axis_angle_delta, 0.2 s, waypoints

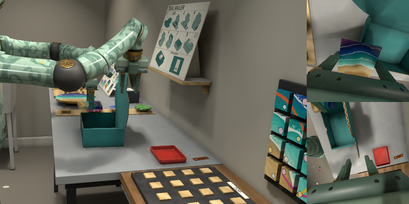R 585 -177 237, 1 21 -98, 100 -5 0, 40. L 488 118 112, -1 0 -100, -4 -100 0, 99. Base. Camera 293 -1300 468, 32 92 -23, 95 -31 7

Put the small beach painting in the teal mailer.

right position: 0.0 0.0 0.0
left position: 1.5 -5.5 0.0; rotation: -0.18 -0.52 -0.84 0.9; gripper: 9.3
base: 0.0 0.0 0.0
